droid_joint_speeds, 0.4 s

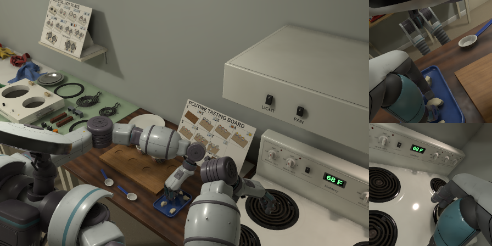R joints 109 122 -55 131 -100 92 -121, 341 -639 327, -1 0 -100, 63 -78 0, 119, tips 21 -14 152, 30 130 154, 6 130 155. L joints 111 -10 -97 69 119 -104 -112, 548 -257 27, 3 10 -99, 96 -27 0, 2, tips 22 -43 153, 24 -76 155, 9 -54 86. Torso joints 452. Camera -456 -780 1248, 74 34 -58, 41 -91 -1

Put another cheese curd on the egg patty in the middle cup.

[0.00, 0.00, 0.00, 0.00, 0.00, 0.00, 0.00, 0.00, 0.000, 0.000, 0.000, 0.000, 0.000, 0.000, 0.000, 0.000, 0.000, 0.02, 0.00, 0.02, 0.01, 0.01, -0.02, 0.01, 1.00, 0.000, 0.000, 0.000, 0.000, 0.000, 0.000, 0.000, 0.000, 0.000, 0.000]
